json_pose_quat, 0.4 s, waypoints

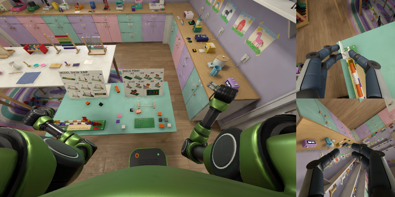R 515 -472 1156, 83 -12 -54, 37 85 38, 29, tips 0 -24 146, 12 22 147, -12 22 146. L 400 759 979, 2 69 -73, 90 -33 -28, 16, tips 0 15 146, 12 -23 147, -12 -12 147. Base. Head -2 58. Camera 102 -2 1694, 53 -2 -85, -4 -100 0
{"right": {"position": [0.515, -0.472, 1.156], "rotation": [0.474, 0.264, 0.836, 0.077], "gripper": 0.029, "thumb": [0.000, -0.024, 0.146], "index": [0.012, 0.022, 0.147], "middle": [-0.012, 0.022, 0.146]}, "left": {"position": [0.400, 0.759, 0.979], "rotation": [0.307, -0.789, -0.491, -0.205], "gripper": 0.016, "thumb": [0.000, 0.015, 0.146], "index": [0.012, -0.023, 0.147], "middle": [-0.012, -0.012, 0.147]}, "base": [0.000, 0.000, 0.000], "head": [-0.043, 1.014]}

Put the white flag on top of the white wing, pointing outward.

{"right": {"rotation": [0.474, 0.264, 0.836, 0.078], "gripper": 0.028, "thumb": [0.000, -0.024, 0.145], "middle": [-0.012, 0.023, 0.146]}, "left": {"position": [0.400, 0.756, 0.967], "rotation": [0.311, -0.780, -0.505, -0.198], "gripper": 0.001, "thumb": [0.000, 0.009, 0.144], "index": [0.012, -0.024, 0.147], "middle": [-0.012, -0.003, 0.143]}, "head": [-0.046, 1.014]}
